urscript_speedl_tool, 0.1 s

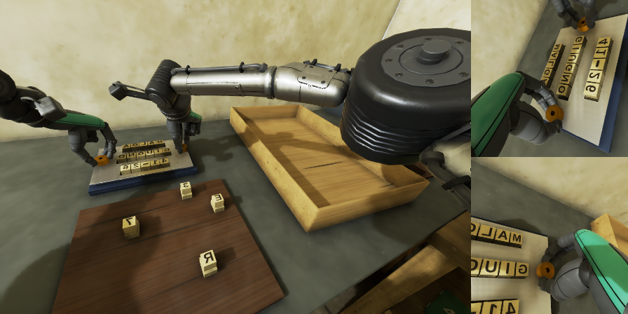R -131 285 446, -1 100 0, 1 0 100, 21, tips 14 29 124, 23 64 125, 6 65 125, -11 43 56, -22 41 51. L -309 285 367, -1 100 0, -35 0 -94, 21, tips 16 -28 124, 24 -64 125, 6 -63 125, -10 -43 56, -22 -42 51. Base. Head -13 14. Camera 331, 5 57 82, 100 -8 0

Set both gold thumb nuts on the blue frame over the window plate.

speedl(in_tool([0.005, 0.001, -0.005, -0.02, 0.00, 1.44]), a=5) # right
rq_move(239) # right
set_thumb([0.000, 0.000, 0.000]) # right
set_index([0.000, 0.000, 0.000]) # right
set_middle([0.000, 0.000, 0.000]) # right
set_ring([0.000, 0.000, 0.000]) # right
set_little([0.000, 0.000, 0.000]) # right
speedl(in_tool([0.000, 0.000, 0.000, 0.00, 0.00, 0.00]), a=5) # left
rq_move(238) # left
set_thumb([0.000, 0.000, 0.000]) # left
set_index([0.000, 0.000, 0.000]) # left
set_middle([0.000, 0.000, 0.000]) # left
set_ring([0.000, 0.000, 0.000]) # left
set_little([0.000, 0.000, 0.000]) # left
set_base([0.000, 0.000, 0.00])
set_head([0.00, 0.00])
